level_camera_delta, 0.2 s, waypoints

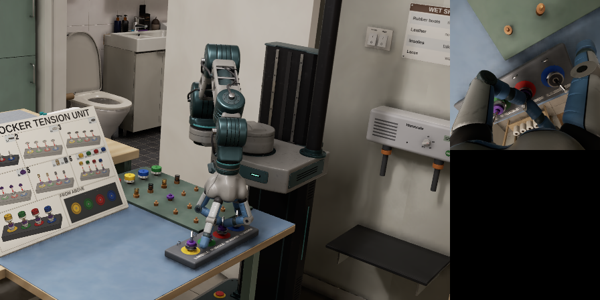R 52 686 1468, 0 100 0, 93 0 -37, 3, tips 0 -10 128, 118 0 143, 0 11 128, -118 0 143. Base. Camera 722, 3 31 95, 100 -9 0

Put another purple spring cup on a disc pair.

R500500500500500500507t500496499i499500501m500505500r501500500 B500500500
